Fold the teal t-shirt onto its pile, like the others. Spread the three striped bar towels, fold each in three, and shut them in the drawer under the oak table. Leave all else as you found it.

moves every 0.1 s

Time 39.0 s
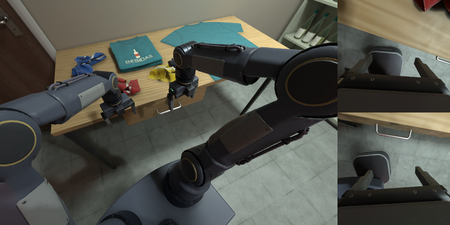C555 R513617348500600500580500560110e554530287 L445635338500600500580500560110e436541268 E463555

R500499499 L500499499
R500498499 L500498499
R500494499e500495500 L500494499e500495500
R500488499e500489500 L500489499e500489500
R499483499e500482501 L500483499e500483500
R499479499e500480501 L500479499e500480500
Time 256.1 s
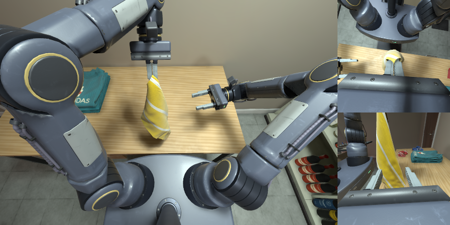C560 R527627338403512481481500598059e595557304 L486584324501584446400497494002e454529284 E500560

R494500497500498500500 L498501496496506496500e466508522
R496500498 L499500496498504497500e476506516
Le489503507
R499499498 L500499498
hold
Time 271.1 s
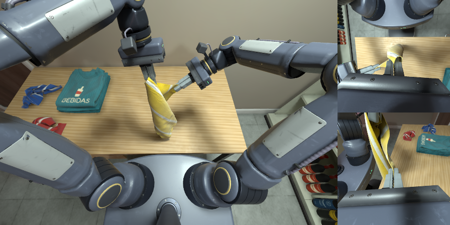C560 R505603337421556475470501595002e577535288 L486582324518595476402520506002e432527273 E500560

R510487495504505490500 L499499499506501494500
R508487495503505490500 L500499499506500494500
R506487495502505490500 L500499499506501495500
R506487494501506490500 L499499499505501496500
R506487493501506490500 L499499499505501496500
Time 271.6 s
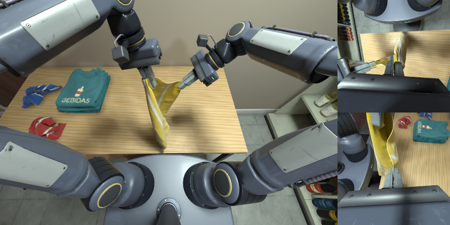C560 R509596335430570485480501598002e576531275 L486582324526595485404528510002e427527268 E500560

R506486493502506490500 L500500499505501496500
R506486492502506490500 L500500499506501496500
R506486492501506490500 L500499499506501496500
R506487492501505490500 L499499499505502495500
R505487492501505489500 L500499499505502495500
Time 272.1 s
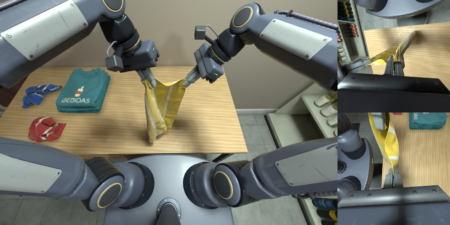C560 R512589332443582493490501600002e576529265 L486582324533594493407534515002e424528263 E500560

R505487491501505490500 L500500499505501496500
R505487490501505490500 L500499498505501496500
R505488491501505491500 L500499498505501496500
R503491494501504493500 L500499499504501497500
R502493495501503496500
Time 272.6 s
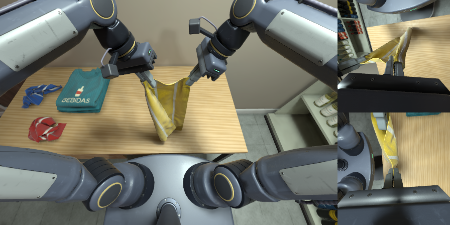C560 R515584329456590499499500600002e577529260 L486582324538592500409538520002e421528259 E500560

R501496497501501498500 L500499499501500499500
hold
hold
hold
hold
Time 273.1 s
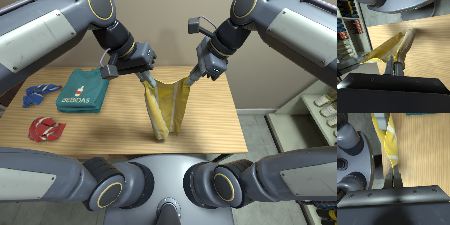C560 R515583328456590500499500600002e577529259 L486582324539592500410538519002e420528258 E500560

hold
L501499498
hold
hold
hold
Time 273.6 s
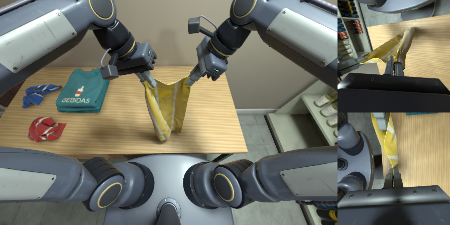C560 R515583328456590500499500600002e577529259 L486582324539592500410538519002e420528258 E500560

hold
hold
hold
hold
hold
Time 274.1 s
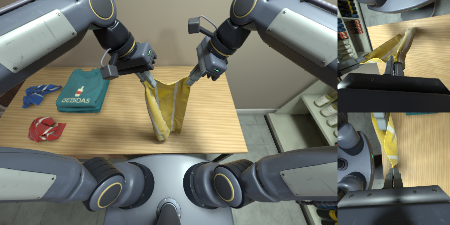C560 R515583328456590500499500600002e577529259 L486582324539592500410538519002e421528258 E500560

hold
hold
hold
hold
hold
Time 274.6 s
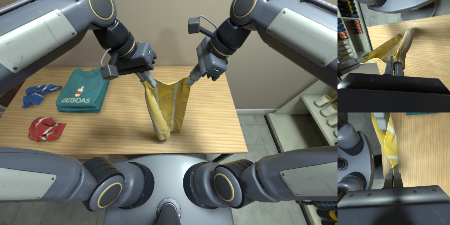C560 R515583328456590500499500600002e577529259 L486582324539592500410538519002e421528258 E500560

hold
hold
hold
hold
hold
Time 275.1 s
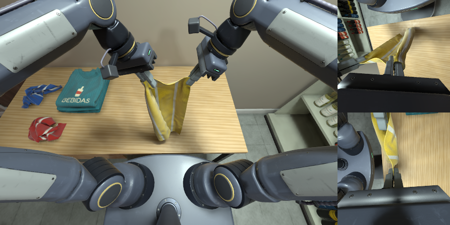C560 R515583328456590500499500600002e577529259 L486582324539592500410538519002e421528258 E500560

hold
hold
hold
hold
R500504493 L500504493
R500508487 L500509487500499500500
